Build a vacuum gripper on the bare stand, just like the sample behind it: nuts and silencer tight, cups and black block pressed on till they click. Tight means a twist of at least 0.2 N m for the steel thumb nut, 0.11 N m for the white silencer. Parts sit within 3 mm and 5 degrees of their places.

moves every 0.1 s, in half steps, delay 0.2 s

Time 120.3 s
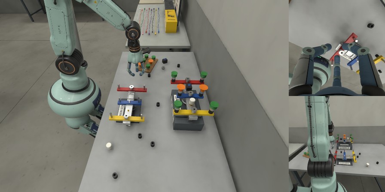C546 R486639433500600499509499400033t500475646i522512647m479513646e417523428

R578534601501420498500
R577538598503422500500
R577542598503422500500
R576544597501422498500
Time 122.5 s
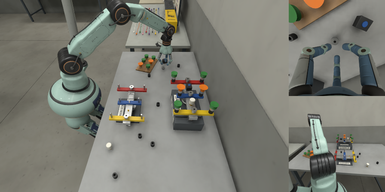C546 R533668494500600500598500521034t500475647i522512647m479513646e465563458

R496536502t500504499i495497498m504497499
R499526502t500501500i499500500m499500500
R500512500t500503499i495497499m504497499
Rt500499501i501501501m499500501
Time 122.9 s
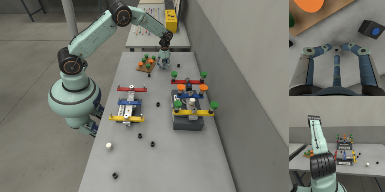C546 R531676494500600500598500521029t500477646i520511646m480512646e467566459

hold
Rt500504501i497498501m503499501
Rm504498500
Rt500506500i495497500m505497500
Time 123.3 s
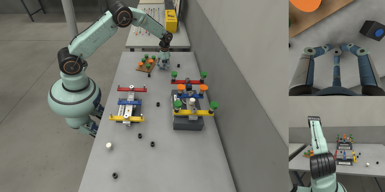C546 R531677494500600500598500521030t500477647i519511647m480511647e467566459

Rt500501500m502499500
Rt500505498i494497497m505497498
Rt500508496i490494495m510494495
Rt500511495i487492493m513492493
hold
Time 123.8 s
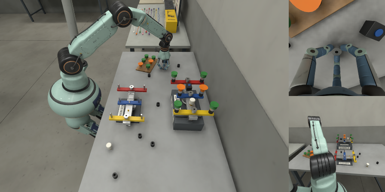C546 R531677494500600500598500521022t500481647i516509647m483510647e467566459

hold
hold
R495472493500496500500
R490440481500490500500
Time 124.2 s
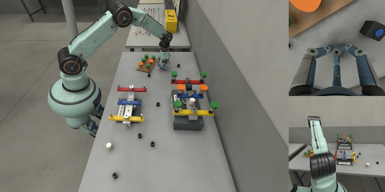C546 R531677494500600500598500521020t500482647i515509647m484510647e467566459

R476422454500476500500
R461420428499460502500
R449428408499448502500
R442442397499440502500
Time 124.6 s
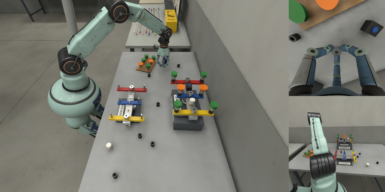C546 R527664487501600500594499535020t500482647i515509647m484510646e459552452

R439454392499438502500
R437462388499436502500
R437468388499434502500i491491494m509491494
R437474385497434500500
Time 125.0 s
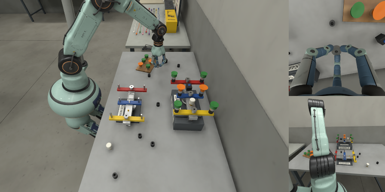C546 R516653468501600500574499568020t500481647i514510646m485510646e449540442

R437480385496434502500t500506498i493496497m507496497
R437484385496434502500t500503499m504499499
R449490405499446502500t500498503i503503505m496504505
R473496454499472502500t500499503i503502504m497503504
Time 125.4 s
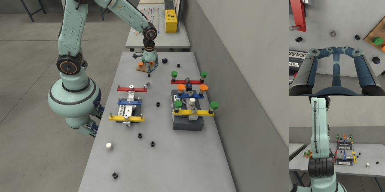C546 R502647443501600500532499595000t500490643i506503642m493503641e434530431

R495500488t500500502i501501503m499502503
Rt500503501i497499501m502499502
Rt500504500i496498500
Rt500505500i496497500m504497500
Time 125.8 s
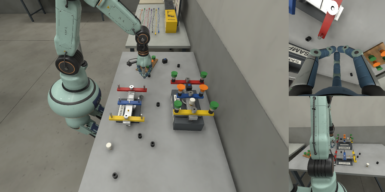C546 R495645431500600500508500600005t500490646i508505646m490506646e428527428

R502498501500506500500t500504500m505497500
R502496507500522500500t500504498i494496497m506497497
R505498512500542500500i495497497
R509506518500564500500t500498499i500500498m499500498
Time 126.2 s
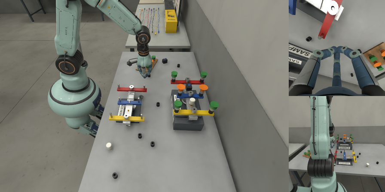C546 R495645431500600500512500599000t500493648i507504648m493504648e428527428

R512514523502580501500t500489500i509505499m491505499
R514520524502586501500t500485500i513507500m488507500
R512522523500586500500i512507500
R512522523501586498500m493504500
